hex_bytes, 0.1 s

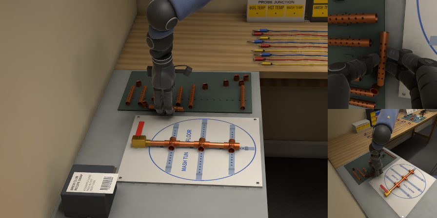R -32 889 1487, 4 98 20, -19 20 -96, 9, tips 0 -16 176, 15 16 177, -15 15 177. Base. Camera 913, -3 52 85, 100 5 0

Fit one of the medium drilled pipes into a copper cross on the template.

7FD7F47CA800800800FFF800800800800800800800800800800800800
